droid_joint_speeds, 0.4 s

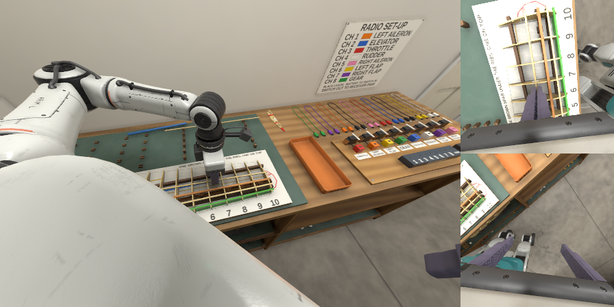R joints 131 60 -97 129 -56 99 -109, 296 -225 269, 0 0 -100, 0 -100 0, 128. L joints 85 63 -92 132 84 -87 25, 330 238 63, -2 1 -100, -70 -72 0, 3. Torso joints 393. Base. Head 34 49. Camera 135 44 500, 55 37 -75, 56 -83 0

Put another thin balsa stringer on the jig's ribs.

[0.00, 0.00, 0.00, 0.00, 0.00, 0.00, 0.00, 0.00, 0.00, 0.01, 0.00, 0.01, 0.00, 0.01, 0.00, 0.86, 0.000, 0.000, 0.000, 0.000, 0.00, 0.00]
